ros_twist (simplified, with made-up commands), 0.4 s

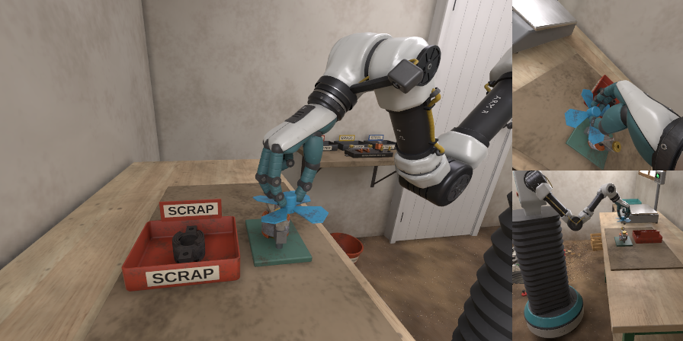R 540 -315 161, 1 0 -100, 97 -25 1, 16, tips 15 32 124, 24 63 126, 6 62 125, -10 42 56, -22 42 51. Base. Camera 759 -69 307, -51 -80 -31, -85 53 2

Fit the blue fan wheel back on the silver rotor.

twist: {linear: {x: -0.078, y: -0.165, z: 0.041}, angular: {x: -0.01, y: 0.00, z: -0.28}}
gripper: {position: 0.001}
thumb: {thumb_x: 0.000, thumb_y: 0.000, thumb_z: 0.000}
index: {index_x: 0.000, index_y: 0.000, index_z: 0.000}
middle: {middle_x: 0.000, middle_y: 0.000, middle_z: 0.000}
ring: {ring_x: 0.001, ring_y: 0.004, ring_z: 0.001}
little: {little_x: 0.000, little_y: 0.000, little_z: 0.000}
cmd_vel: {linear: {x: 0.000, y: 0.000}, angular: {z: 0.000}}
